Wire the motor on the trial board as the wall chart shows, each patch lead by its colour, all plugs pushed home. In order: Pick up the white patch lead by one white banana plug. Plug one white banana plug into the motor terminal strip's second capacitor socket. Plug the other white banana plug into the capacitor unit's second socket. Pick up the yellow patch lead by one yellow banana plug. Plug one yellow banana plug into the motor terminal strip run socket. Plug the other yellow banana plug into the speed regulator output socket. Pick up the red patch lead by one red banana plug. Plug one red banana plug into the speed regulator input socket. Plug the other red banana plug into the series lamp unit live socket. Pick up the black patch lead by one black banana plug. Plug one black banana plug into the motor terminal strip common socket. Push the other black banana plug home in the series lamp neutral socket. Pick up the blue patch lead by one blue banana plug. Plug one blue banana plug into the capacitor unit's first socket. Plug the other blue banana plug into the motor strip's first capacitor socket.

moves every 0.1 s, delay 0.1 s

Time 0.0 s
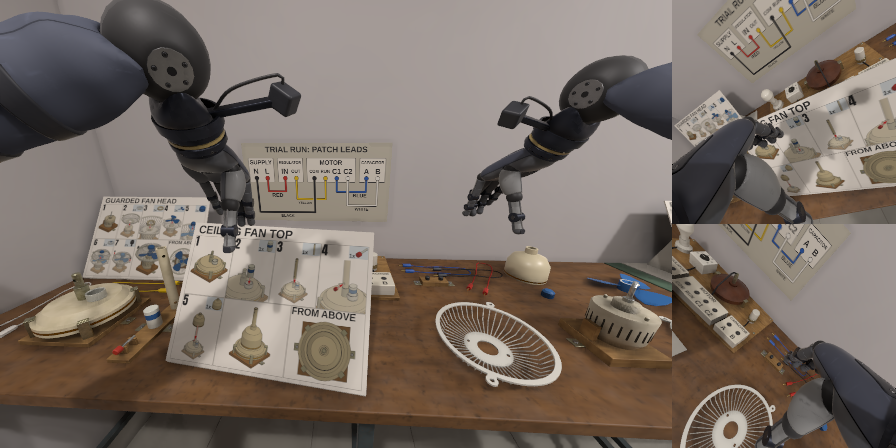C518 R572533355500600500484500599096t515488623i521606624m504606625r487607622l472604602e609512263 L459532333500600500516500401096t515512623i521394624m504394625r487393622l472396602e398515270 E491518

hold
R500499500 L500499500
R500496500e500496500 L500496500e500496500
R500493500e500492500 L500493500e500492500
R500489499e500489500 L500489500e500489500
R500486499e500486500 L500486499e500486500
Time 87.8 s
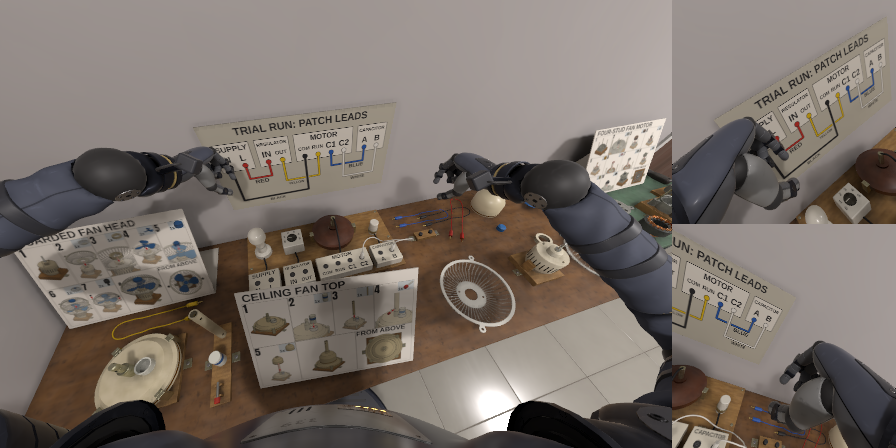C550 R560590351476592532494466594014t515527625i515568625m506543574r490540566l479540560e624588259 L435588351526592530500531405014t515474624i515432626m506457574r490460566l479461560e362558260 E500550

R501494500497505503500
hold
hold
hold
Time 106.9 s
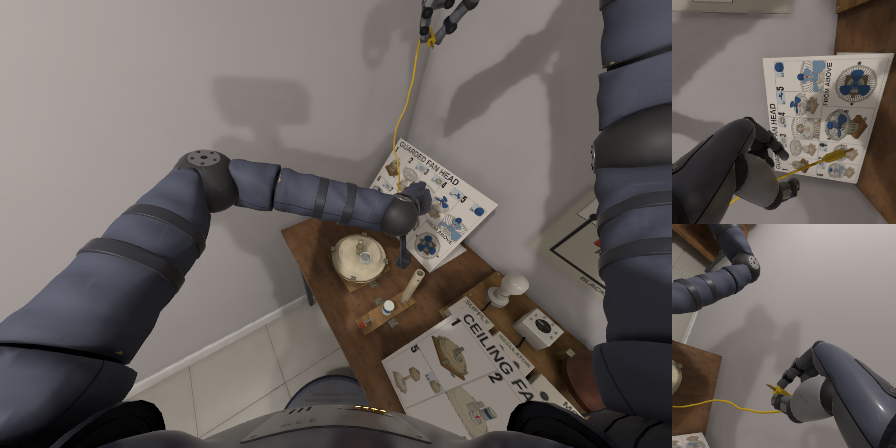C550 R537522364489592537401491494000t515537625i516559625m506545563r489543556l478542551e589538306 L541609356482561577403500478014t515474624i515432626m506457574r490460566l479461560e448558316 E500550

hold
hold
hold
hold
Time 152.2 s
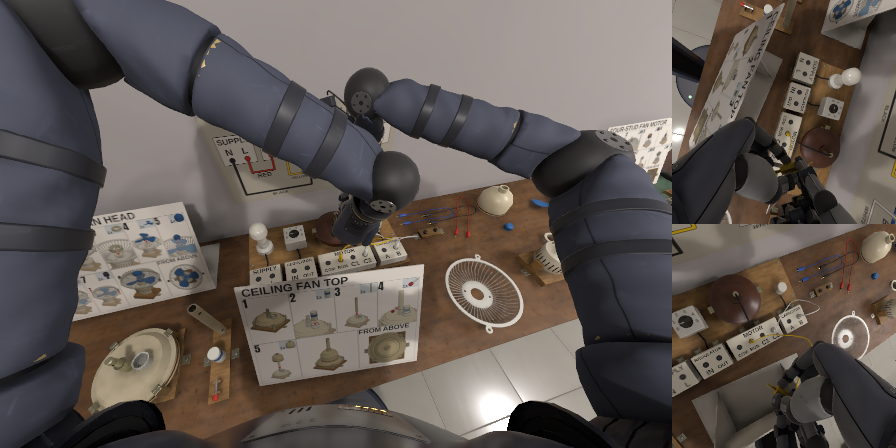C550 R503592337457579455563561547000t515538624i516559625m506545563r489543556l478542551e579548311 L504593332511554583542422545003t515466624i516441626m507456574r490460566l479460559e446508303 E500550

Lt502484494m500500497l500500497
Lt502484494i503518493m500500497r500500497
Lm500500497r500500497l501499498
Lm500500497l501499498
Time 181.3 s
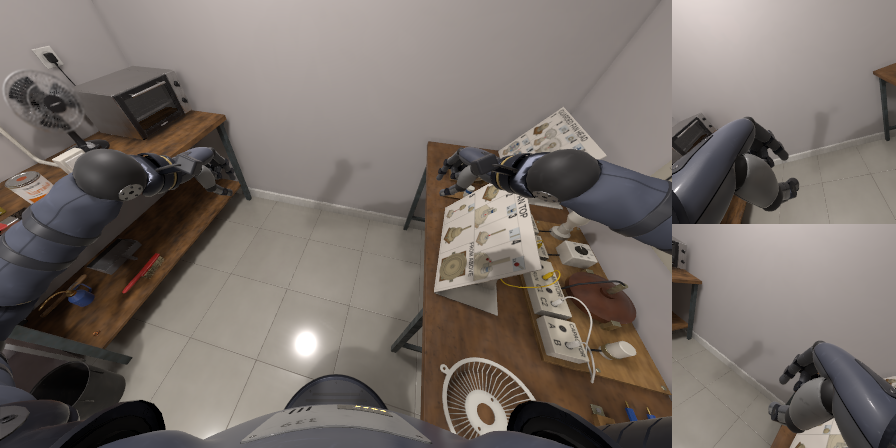C550 R560588351474592530500469595014t515526625i515568626m507543574r490540566l479539560e632556258 L435588351526592530500531405014t514474624i515432625m507456574r490460566l479461560e369585263 E500550

B471500499
B476500500
B481500500
B487500499
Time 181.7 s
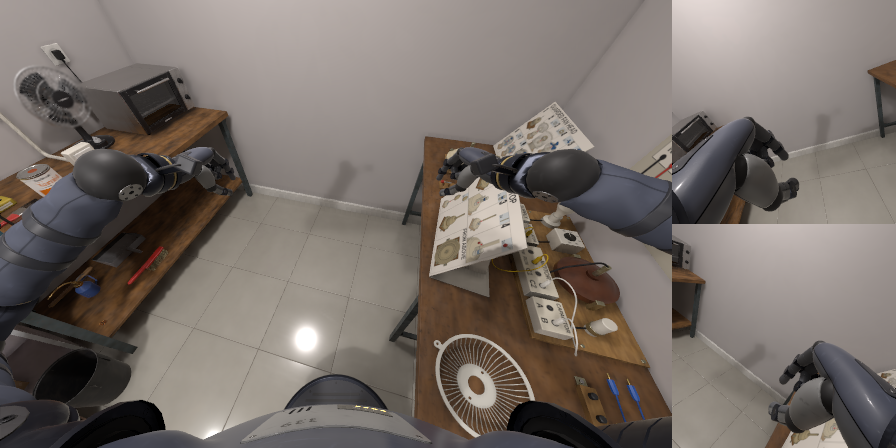C550 R560588351474592530500469595014t515526625i515568626m507543574r490540566l479539560e632556258 L435588351526592530500531405014t514474624i515432625m507456574r490460566l479461560e369585262 E500550

B492500499
B497500498
B500500492
B501500482
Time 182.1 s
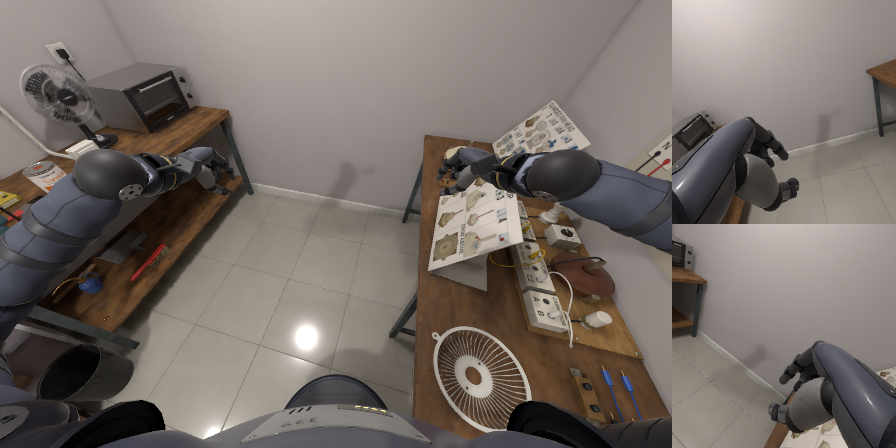C550 R560588351474592530500469595014t515526625i515568626m507543574r490540566l479539560e632556258 L435588351526592530500531405014t514474624i515432625m507456574r490460566l479461560e369585262 E500550

B500500470
R502500499 L502499500 B500500460
B500500450
R502500499 B500500442
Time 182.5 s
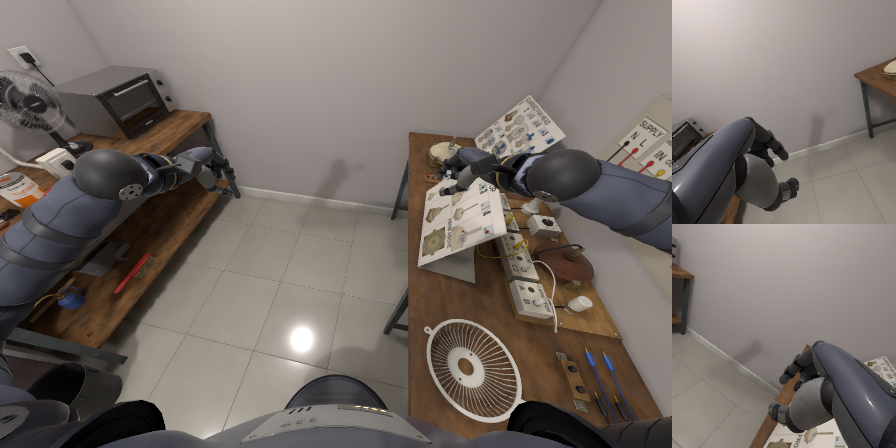C550 R560588351474592530500469595014t515526625i515568626m507543574r490540566l479539560e632556257 L435588351526592530500531405014t514474624i515432625m507456574r490460566l479461560e370585262 E500550

L501500500 B500500436
L501500500 B500500430
B500500426
R501500499 B500500423
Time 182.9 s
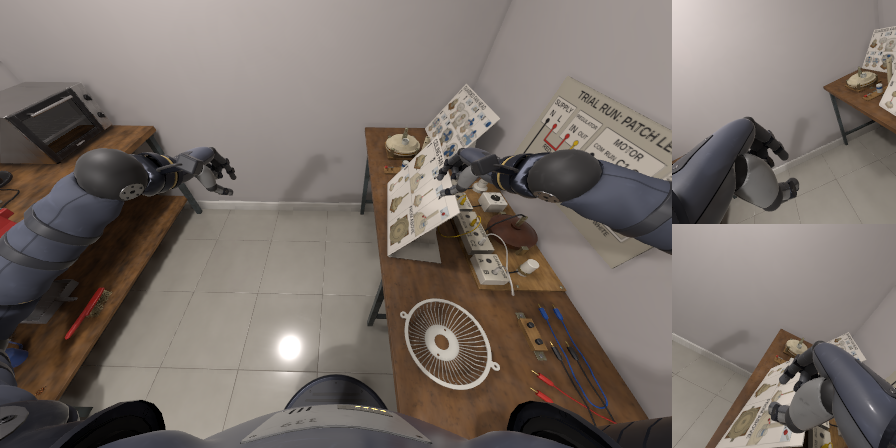C550 R561588350474592530500469595014t515526625i515568626m507543574r490540566l479539560e632556257 L435588351526592530500531405014t514474624i515432625m507456574r490460566l479461560e370585262 E500550

B500500422
B500500422
L500500500 B500500425
B500500429
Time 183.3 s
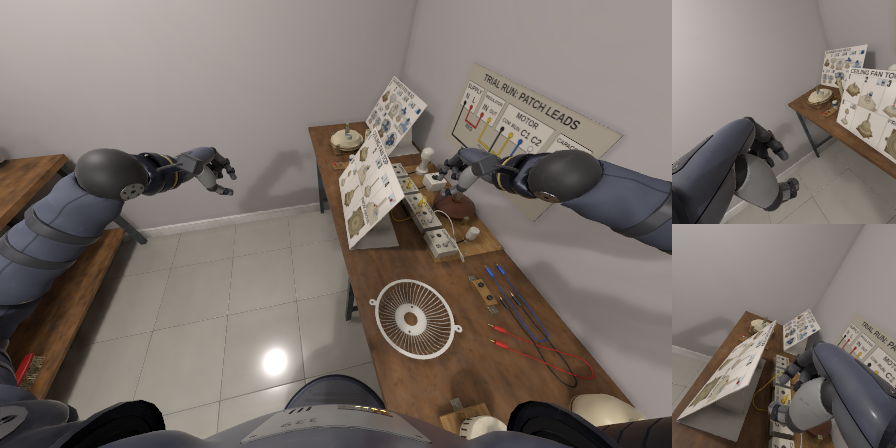C550 R561588350474592530500469595014t515526625i515568626m507543574r490540566l479539560e632556257 L435588352526592530500531405014t514474624i515432625m507456574r490460566l479461560e369586263 E500550

B500500434
B501501441
L499500499 B501501450
B500501459
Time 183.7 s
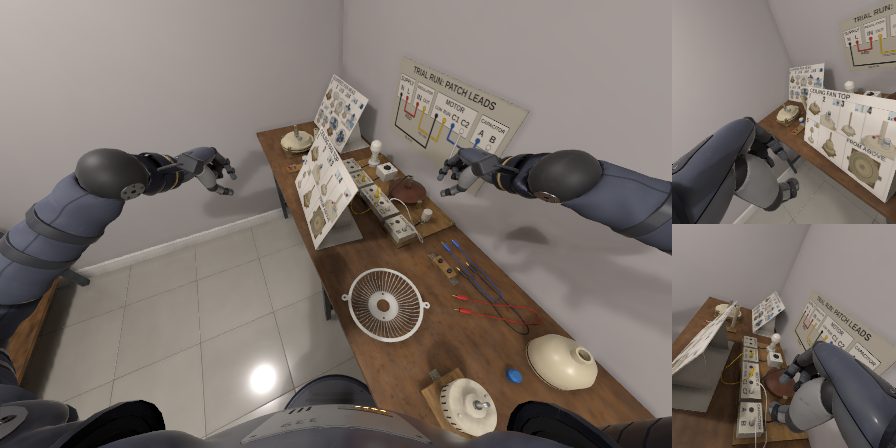C550 R561588350474592530500469595014t515526625i515568626m507543574r490540566l479539560e632556257 L435588352526592530500531405014t514474624i515432625m507456574r490460566l479461560e370586263 E500550

R498499500 B500501469
L498499499 B500501480
B500501491
R498500501
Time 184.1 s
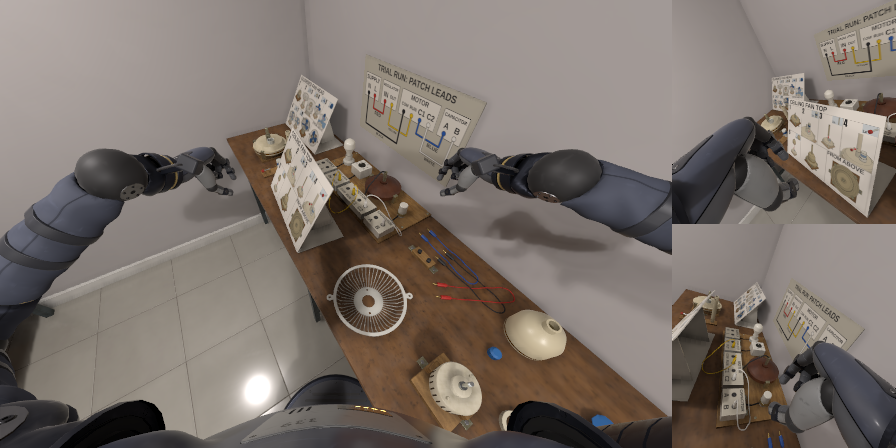C550 R560588350474592530500469595014t515526625i515568626m507543574r490540566l479539560e632556257 L435588352526592530500531405014t514474624i515432625m507456574r490460566l479461560e369585263 E500550

hold
L499500500
hold
hold
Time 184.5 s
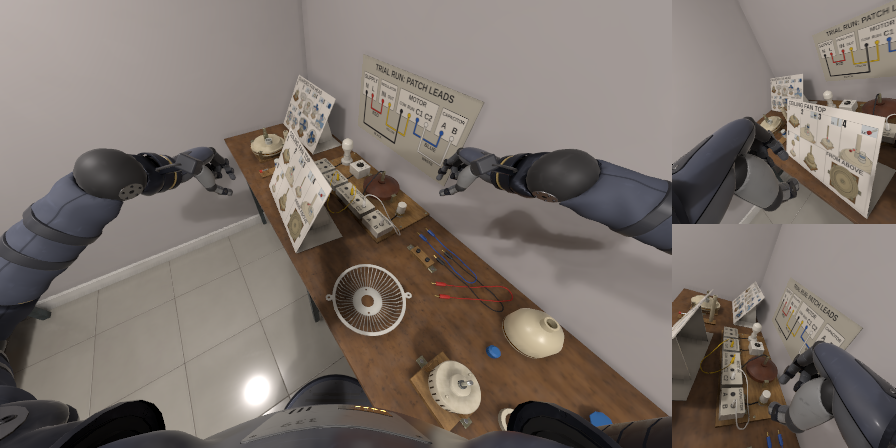C550 R560588351474592530500469595014t515526625i515568626m507543574r490540566l479539560e632556257 L435588351526592530500531405014t514474624i515432625m507456574r490460566l479461560e370585262 E500550

R501509498499501499500 B500500500
R502520497497502497500
R504530495496502496500
R505536493496502495500
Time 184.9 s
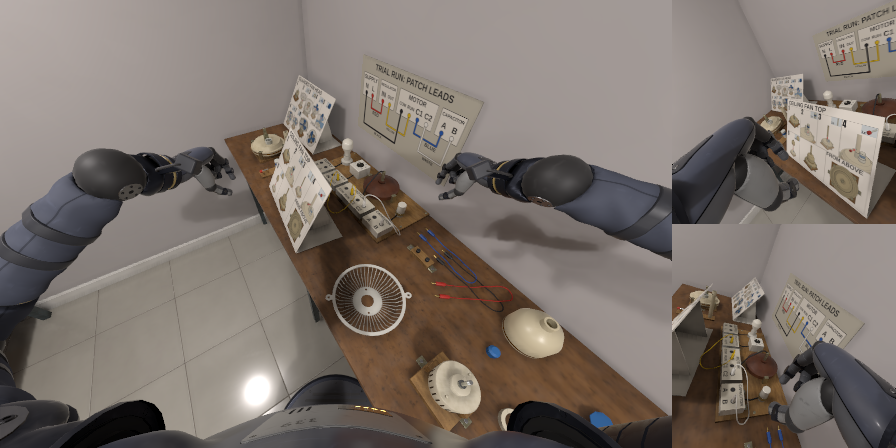C550 R561592350476593528501471596014t515526625i515568626m507543574r490540566l479539560e632557258 L435588351526592530500531405014t514474624i515432625m507456574r490460566l479461560e369585262 E500550

R507542489495502495500
R509546486495503495500
R511547485495503494500
R512546483495503494500
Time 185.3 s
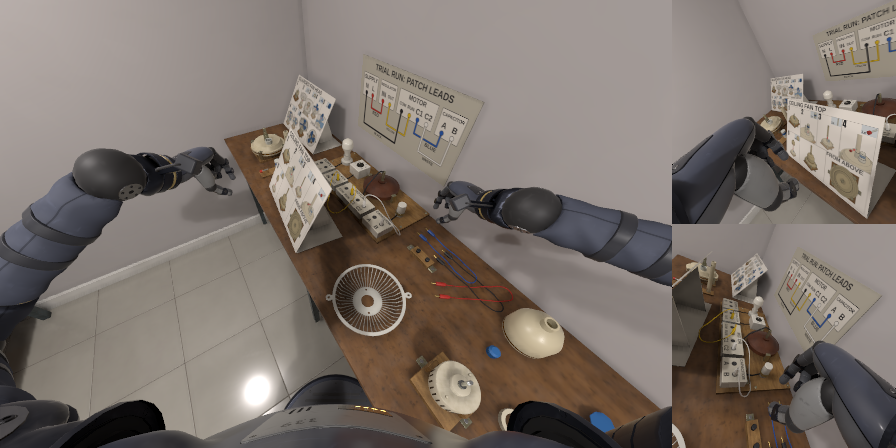C550 R564610345484596522503478597014t515526625i515568626m507543574r490540566l479539560e632561257 L435588351526592530500531405014t514474624i515432625m507456574r490460566l479461560e369585262 E500550

R513545481495503495500
R514544479495503496500
R516542478495503497500e502503492
R517542477495502497500e502502492
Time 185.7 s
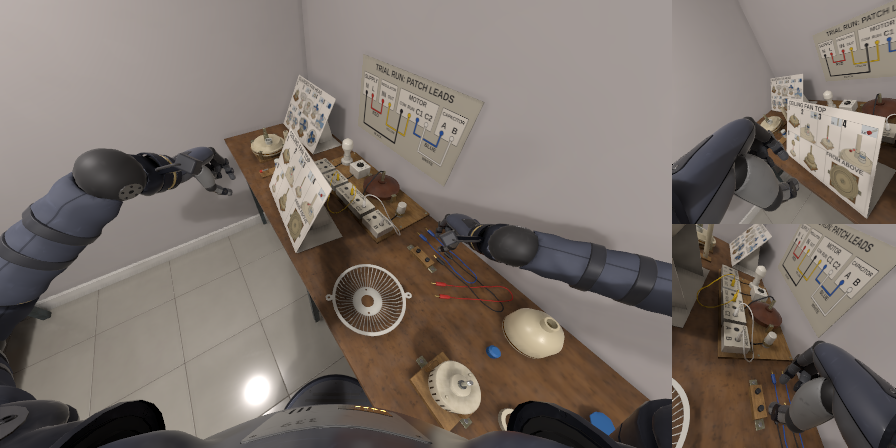C550 R570630337492598515506485599014t515526625i515568626m507543574r490540566l479539560e632565255 L435588351526592530500531405014t514474624i515432625m507456574r490460566l479461560e369585262 E500550

R518541477495502498500e501504492
R518541476494502499500e501503493
R518540476495502499500e501504493
R517540478495502499500
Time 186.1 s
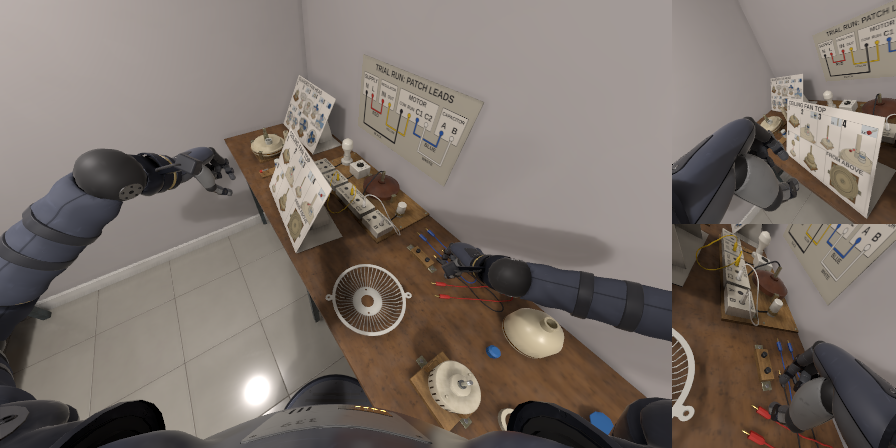C550 R578649326495600507508493599014t515526625i515568626m507543574r490540566l479539560e633566251 L435588351526592530500531405014t514474624i515432625m507456574r490460566l479461560e369585262 E500550

R514537482496501500500
R510533487497501500500
R506527493
R502520497499500500500
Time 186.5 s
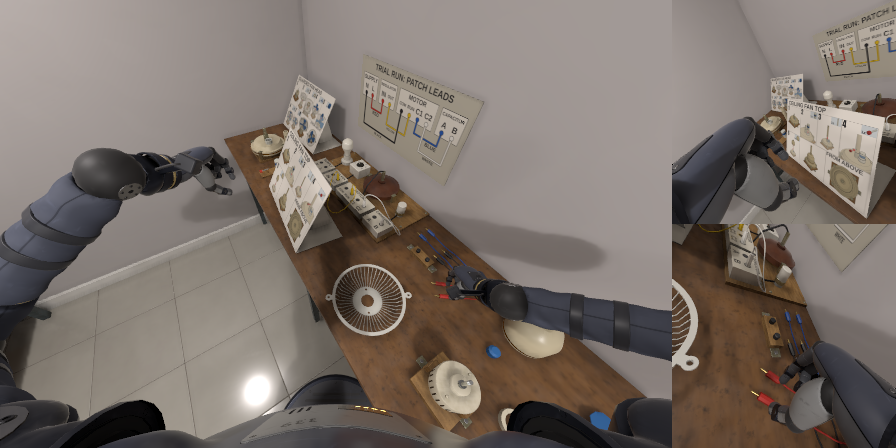C550 R584665318496600502510499599014t515526625i515568626m507543574r490540566l479539560e633569250 L435587351526592530500531405014t514474624i515432625m507456574r490460566l479461560e369585262 E500550

R501511499
hold
hold
hold
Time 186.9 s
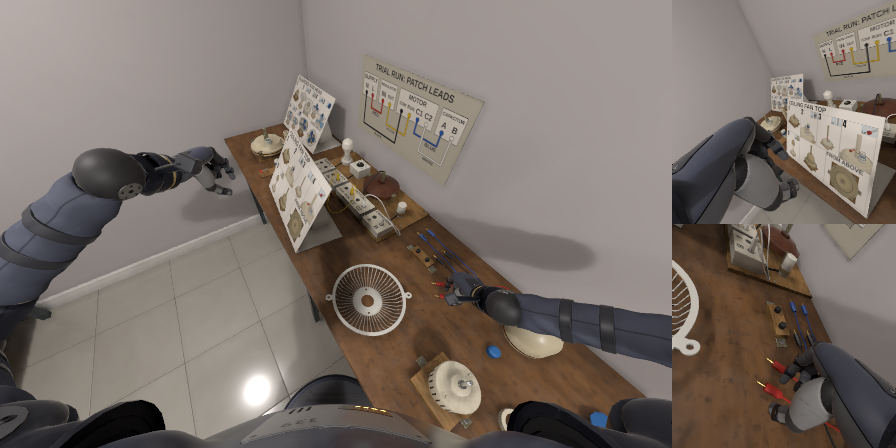C550 R585671317496600501510500599014t515526625i515568626m507543574r490540566l479539560e632572251 L435587351526592530500531405014t514474624i515432625m507456574r490460566l479461560e369585262 E500550

R497504503500501499500
R496510506499502499500
R496513506499502500500
R496513505500502500500
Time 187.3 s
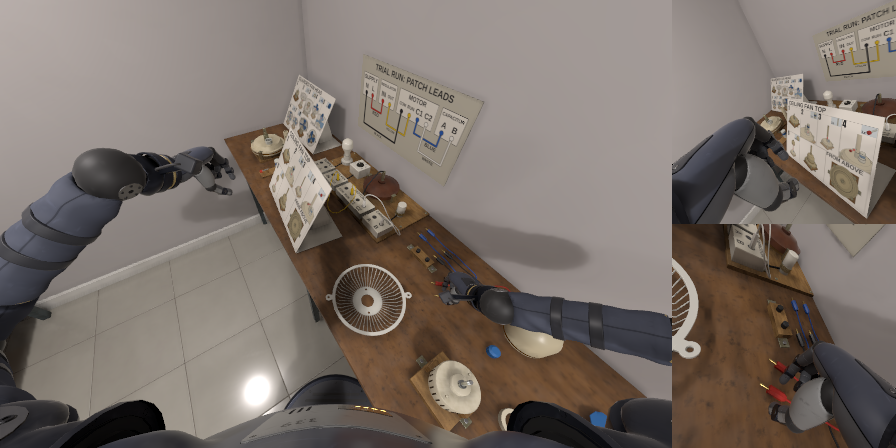C550 R584673319497600500512500599014t515526625i515568626m507543574r490540566l479539560e631574254 L435587351526592530500531405014t514474624i515432625m507456574r490460566l479461560e369585262 E500550

R498511502
R499508501
R500504500
hold
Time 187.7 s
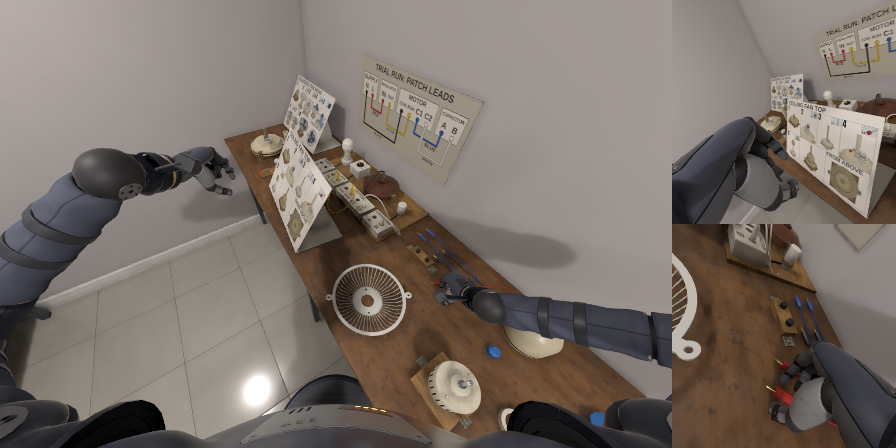C550 R583677320497600500514500599014t514526625i515567625m507543574r490540566l479539560e629577256 L435587351526592530500531405014t514474624i515432625m507456574r490460566l479461560e369585262 E500550

hold
Rt501505500i500496500
Rt501506500i500495500
Ri500494500
R500503499t500506500i501493500
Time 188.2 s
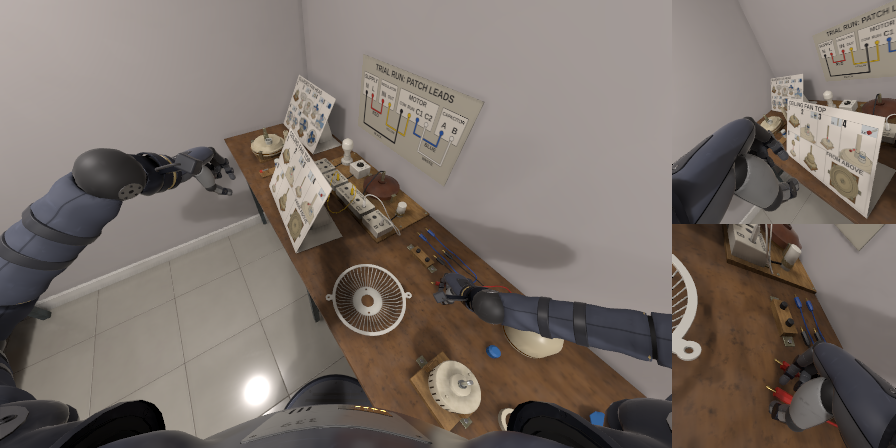C550 R583677320497600501514500599010t515529625i515566626m507543574r490540566l479539560e629577256 L435588351526592530500531405014t514474624i515432625m507456574r490460566l479461560e369585262 E500550

Rt500505500i501493500
Rt500505500i501492500
Rt500505500i501490499
Rt500505500i502489499
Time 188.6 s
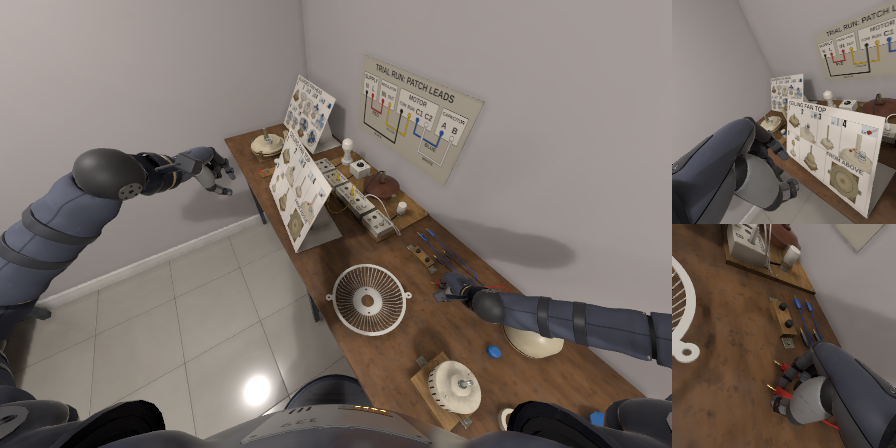C550 R583677321497600501514499599002t515536625i515562627m507543574r490540566l479539560e629577256 L435587351526592530500531405014t514474624i515432625m507456574r490460566l479461560e369585262 E500550

Rt500504498i502490497
Rt501511496i503485495m500500498r500500498l500501498
Rt501517493i503479492m500500497r500500497l501500497
Rt502519493i503479492m500500497l501500497
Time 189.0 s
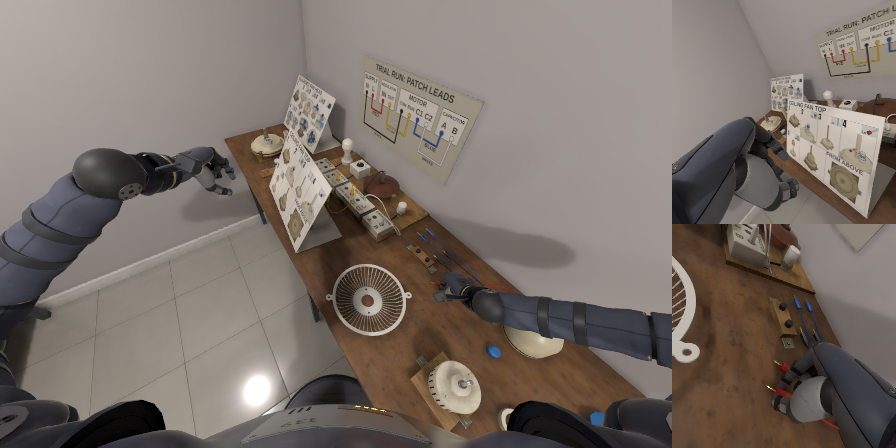C550 R583677321497600501514499599000t515536625i516559627m507543574r490540566l479539559e629577256 L435588351526592530500531405014t514474624i515432625m507456574r490460566l479461560e369585262 E500550

Rt502519493m500500497r500500497l501500497
Ri504479492m500500497r500500497
R500503497m500500497l500500498
R500500497m500500497r500500497l500500498
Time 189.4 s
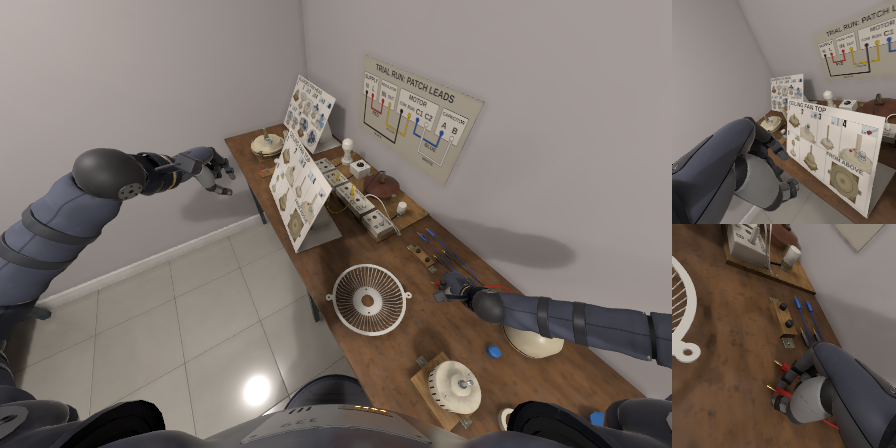C550 R583677321497600501514499599000t515537624i516559627m507543570r490540562l479539555e629577256 L435587351526592530500531405014t514474624i515432625m507456574r490460566l479461560e369585262 E500550

R499497498
R500493500m500500497r500501497l500501498
R500490500
R500487500t504518494m500500497r500501498l500501498
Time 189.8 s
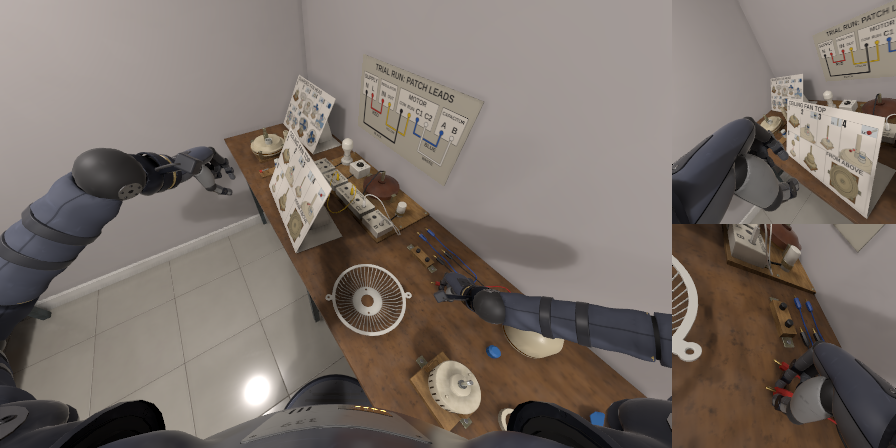C550 R583676320497600500514500599000t514537624i518558627m507543566r490540559l479540553e629576255 L435587351526592530500531405014t514474624i515432625m507456574r490460566l479461560e369585262 E500550

R500486500
R500490500
Rt504518493m500501499r500501499l500501499
R500500500
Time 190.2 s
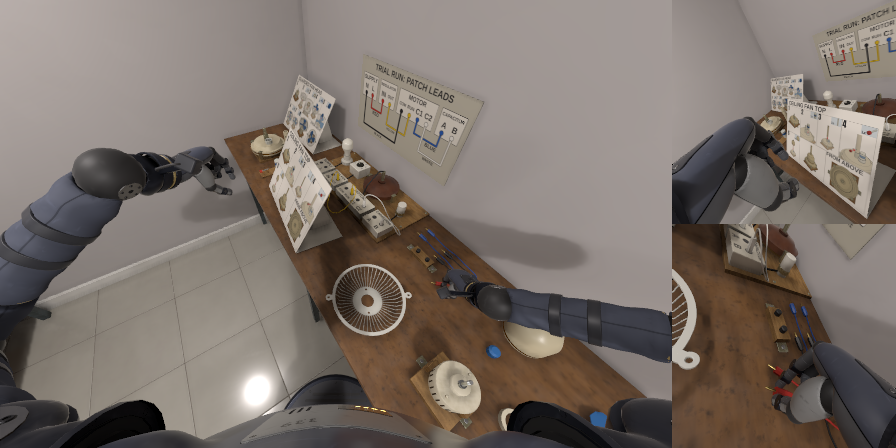C550 R583671320497600500514500599000t515537625i518558627m507543564r490541557l478541551e631574254 L435587351526592530500531405014t514474624i515432625m507456574r490460566l479461560e369585262 E500550

hold
R500499500t505518493m500501500r499502499
R500490500
R500478500
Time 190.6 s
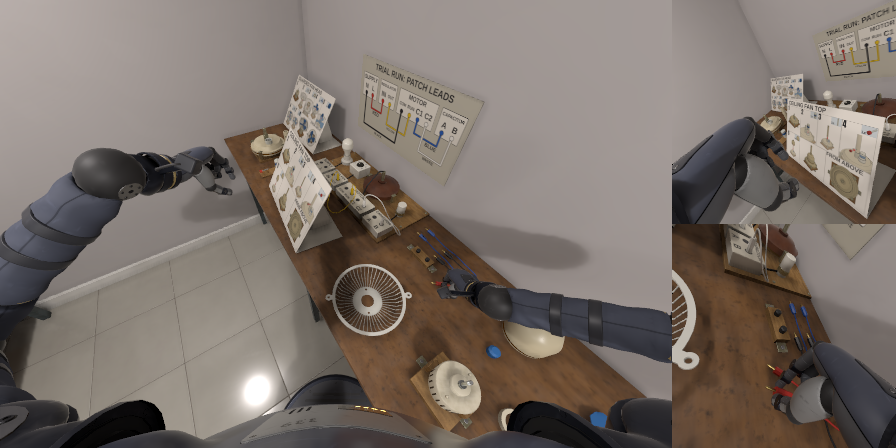C550 R583671320497600500514500599000t515537624i518558627m507544563r490542556l478542551e631574254 L435587351526592530500531405014t514474624i515432625m507456574r490460566l479461560e369585262 E500550

R500468500
R500460500499500500500
R500454501498499501500
R500450502498499501500
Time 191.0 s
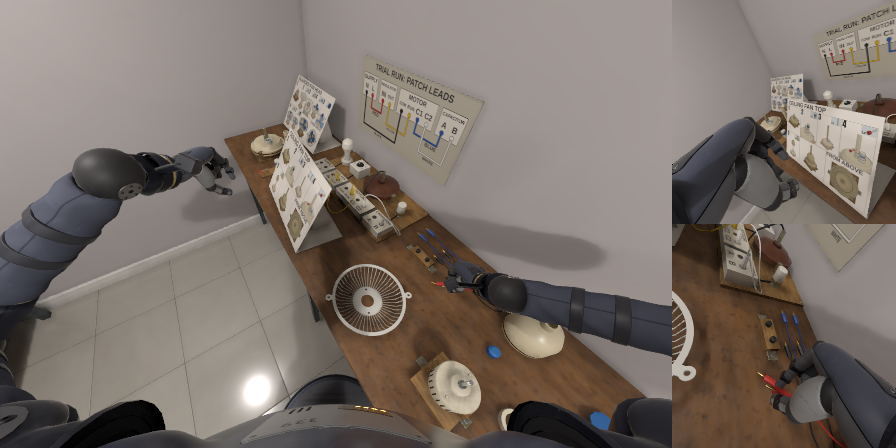C550 R583657320497600500514501599000t517537624i518558627m507545563r490543556l478542551e633567249 L435587351526592530500531405014t514474624i515432625m507456574r490460566l479461560e369585262 E500550

R499448503497499501500
R499447503496499501500
R499448503496499501500
R499448504496499502500
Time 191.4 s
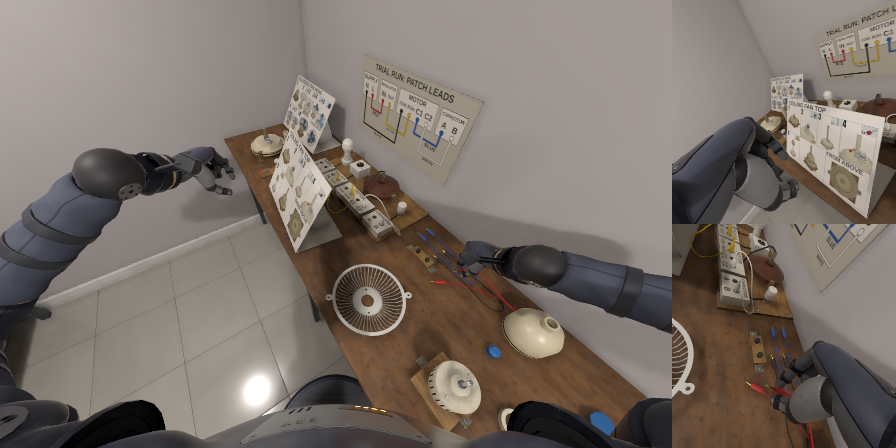C550 R583635321495600496512505599000t517537624i518558627m507545563r490543556l478542551e635559243 L435587351526592530500531405014t514474624i515432625m507456574r490460566l479461560e369585262 E500550

R499448505495499502500
R499448506495499502500
R498449507495499502500
R497449507495499502500
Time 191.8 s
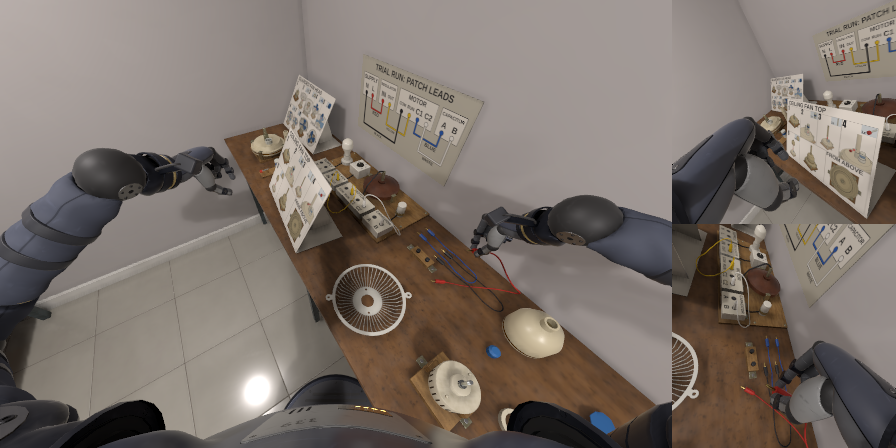C550 R582612323493599490511511599000t517537624i518559627m507545563r490543556l478542551e635556241 L435587351526592530500531405014t514474624i515432625m507456574r490460566l479461560e369585262 E500550

R497448508495498502500e497493519 Le500499500
R496448509495498502500t504518493e496491523
R495448509495498502500e494491527
R494450509496498502500e492490529
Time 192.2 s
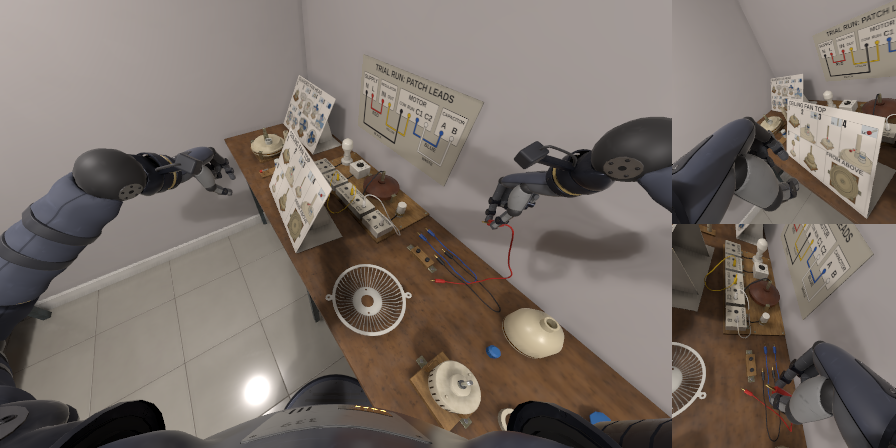C550 R581589326490598483508518598000t517537624i518559627m507545563r490543556l478542551e634553249 L435588351526592530500531405014t514474624i515432625m507456574r490460566l479461560e369585262 E500550

R493450511497498501500e491488530
R492450512498498501500 L501500500500501500500
R489450512500497501500 L504501500503504501500
R487451512502496500500 L509502499506508503500
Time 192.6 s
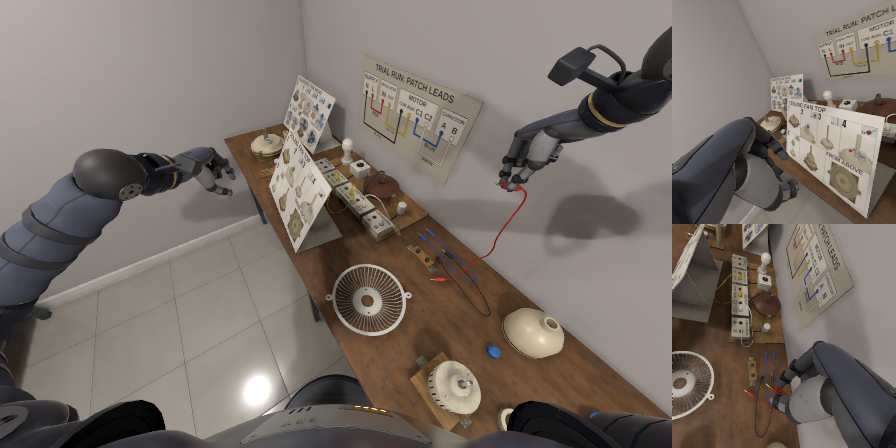C550 R578566330488597478504523597000t518537624i518559627m507545563r490543556l478542551e630548262 L435588351526592530499531405014t514474624i515432625m507456574r490460566l479461560e369585262 E500550

R483452513505496499500 L517505498508513505500
R479454514509496498500 L525508497510516506500
R473459514513496496500e484478520 L531510497512519507500
R467464513517495494500 L535511497513520508500
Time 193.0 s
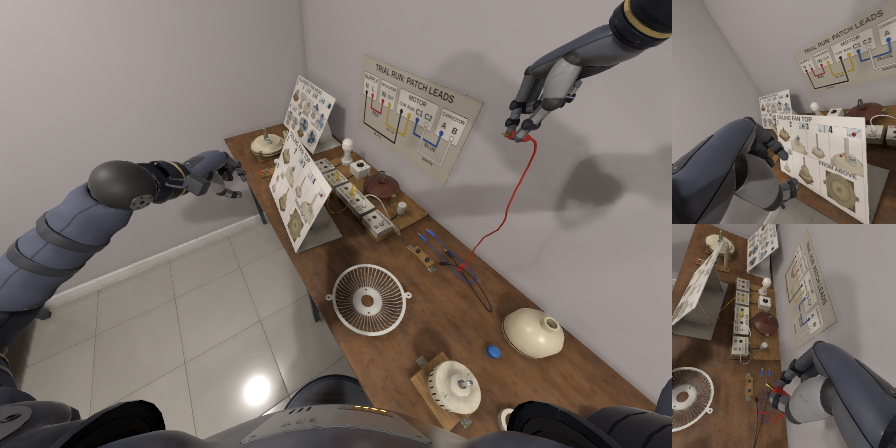C550 R570545336491598484498515599000t519537624i518559627m507545563r490543556l478542551e623540275 L442590351526590536480541411014t514474624i515432625m507456574r490460566l479461560e370587261 E500550

R460473511521494492500 L537512497513521508500
R456483508522494491500 L538513496513522508500
R458494504518494491500 L538514496514522508500
R462501501514495492500 L538515496514521507500
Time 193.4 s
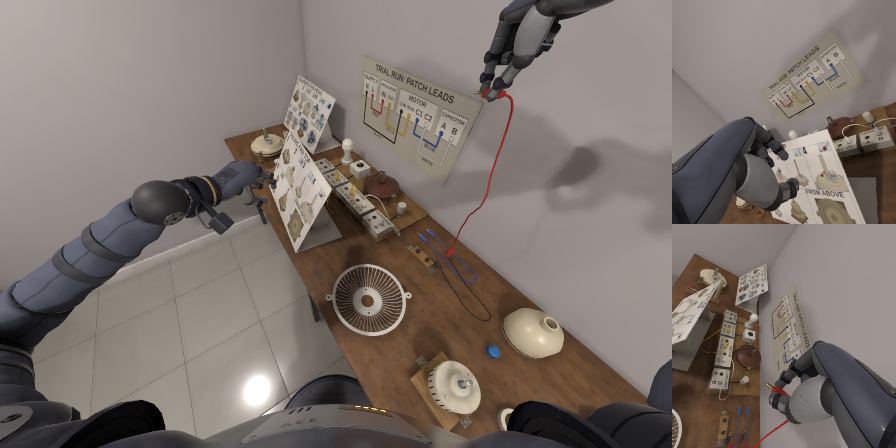C550 R554533342503599513490487599000t519537624i518558627m507545563r490543556l478542551e616533282 L458595350528585545448552432014t514474624i515432625m507456574r490460566l479461560e373592264 E500550

R470505500508496495500 L538515496513521507500
R479506499503497497500 L537515496513522507500
R490504499501498498500 L537515495513522507500
L537515495513522507500
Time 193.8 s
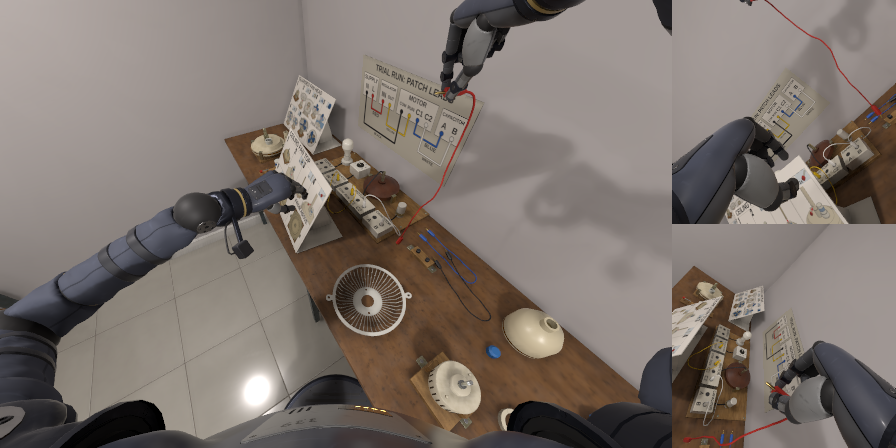C550 R541534343510596527482475595000t519537624i518558627m507545563r490543556l478542551e610531288 L475601348534579551425556465014t514474624i515432625m507456574r490460566l479461560e378593270 E500550

L537515495513522507500
R501500500 L536515495513522507500
L534515495512522507500
L532514495512521506500
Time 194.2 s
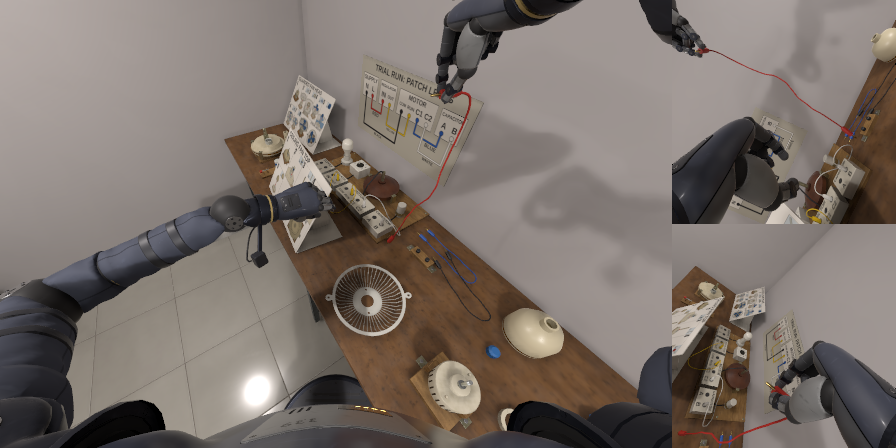C550 R540535343511596527481475595000t519537624i518558627m507545563r490543556l478542551e610531289 L492608346544572554414550502014t514474624i515432625m507456574r490460566l479461560e383590281 E500550

L532514494512521506500
L533514494512522506500
L533514494513523506500
L532513494513523506500
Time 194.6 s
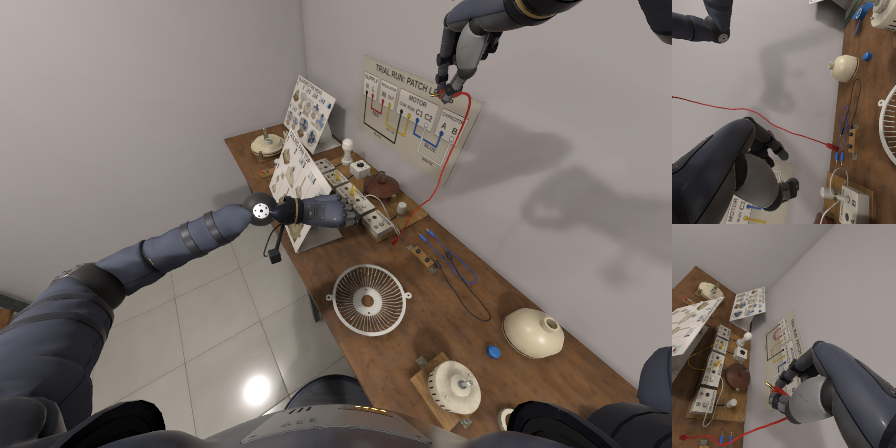C550 R540535343511596527481475595000t519537624i518558627m507545563r490543556l478542551e610531289 L507614344554568550416539538014t514474624i515432625m507456574r490460566l479461560e394595289 E500550

L532513494512523505500
L531512494512523505500
L529511494513523505500
L527511494512522505500
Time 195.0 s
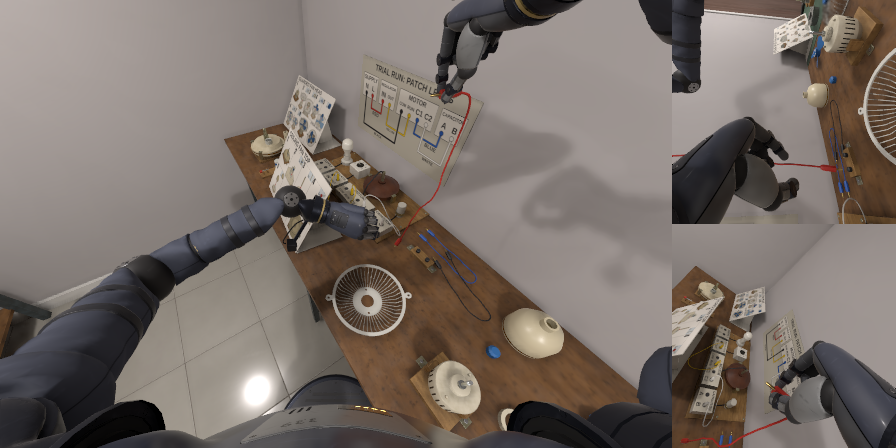C550 R540535343511596527481475595000t519537624i518558627m507545563r490543556l478542551e610531289 L521620341565563541433522571014t514474624i515432625m507456574r490460566l479461560e410599296 E500550

L523509495510520504500
L518506497509517503500
L511504498507513503500e519491511
L506503498505510502500
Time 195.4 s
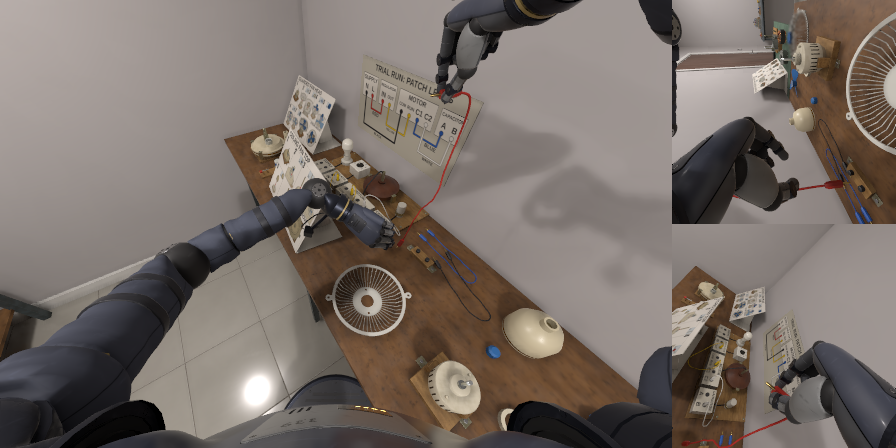C550 R540535343511596527481475595000t519537624i518558627m507545563r490543556l478542551e610531289 L532624338573561530458505591014t514474624i515432625m507456574r490460566l479461560e424598302 E500550

L503501499503505501500
Rt501518493
hold
hold
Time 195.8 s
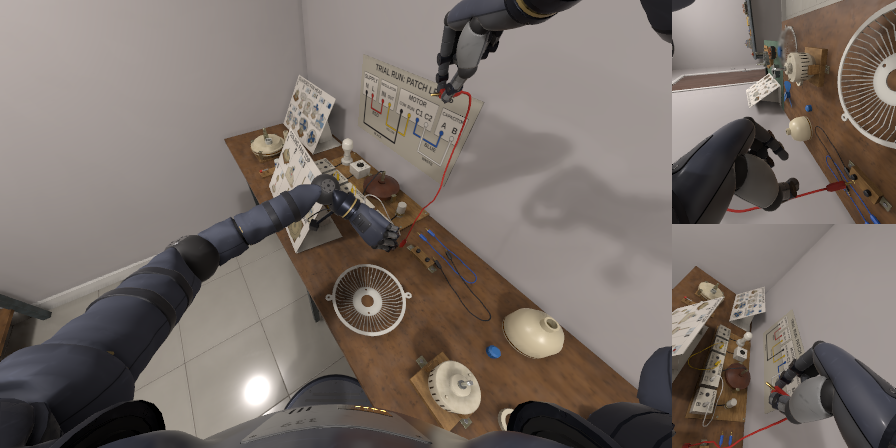C550 R540535343511596527481475595000t519537624i518558627m507545563r490543556l478542551e610531289 L534624338574561527466500594014t514474624i515432625m507456574r490460566l479461560e428596304 E500550

L499500500
hold
hold
hold
